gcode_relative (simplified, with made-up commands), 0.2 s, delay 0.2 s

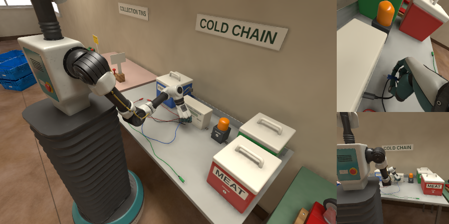R 473 -372 61, 23 8 -97, -40 -90 -17, 1, tips 16 35 106, 20 56 108, 7 45 62, -10 43 55, -22 42 51. Base. Camera -318 -752 771, 67 44 -60, 58 -82 4

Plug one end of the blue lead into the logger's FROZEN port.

G91 G1 X0.9 Y-0.6 Z-8.0 A0.0 B0.0 C0.0 S0.2
